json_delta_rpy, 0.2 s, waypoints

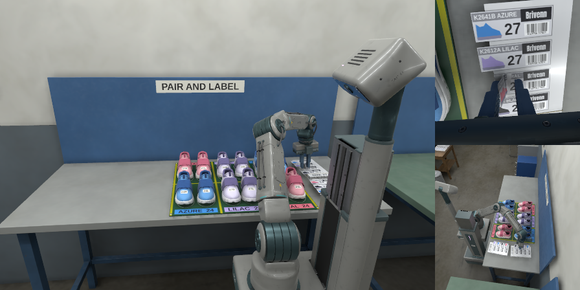R -246 -541 38, -10 -2 -99, -99 -6 10, 20. Base. Camera 305 646 585, -9 -94 -34, -100 9 1

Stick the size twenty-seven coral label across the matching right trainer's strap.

{"arm": {"position": {"x": -0.8, "y": -0.4, "z": -3.5}, "rotation": {"roll": 0.2, "pitch": 0.5, "yaw": -0.1}, "grip": 0.00}, "base": {"forward": 0.2, "left": 0.0, "turn_left": 0.0}}
